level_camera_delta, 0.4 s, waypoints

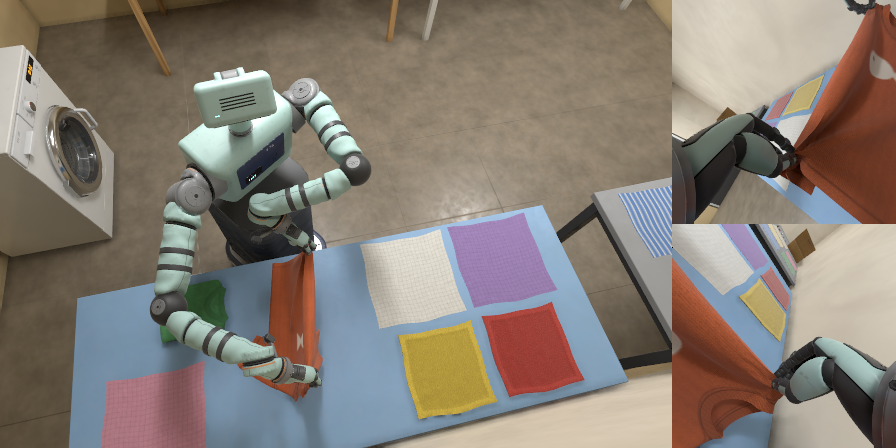R -70 1169 81, 7 97 -22, 99 -9 -8, 0, tips 13 37 102, 16 48 104, 4 49 104. L -86 1168 459, 23 97 -11, -87 26 42, 0, tips 14 -37 103, 18 -46 105, 2 -43 104. Base. Camera 2147, 0 90 43, 100 0 0

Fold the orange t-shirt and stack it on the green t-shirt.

R489473501502506494500t503525486i500482491m500491496 L515473502497505496500t503473484i497520489m502507496 B500500500
